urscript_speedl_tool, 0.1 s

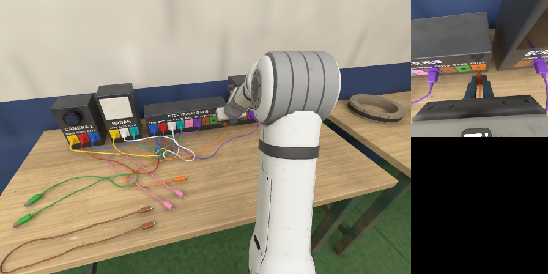R 84 470 717, -15 78 61, 97 0 24, 12. Base. Head -12 38. Camera 530, 0 61 79, 100 0 0

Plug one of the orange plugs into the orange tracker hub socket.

speedl(in_tool([0.011, -0.003, 0.013, 0.00, 0.00, 0.00]), a=5)
rq_move(255)
set_base([0.000, 0.000, 0.00])
set_head([0.00, 0.00])
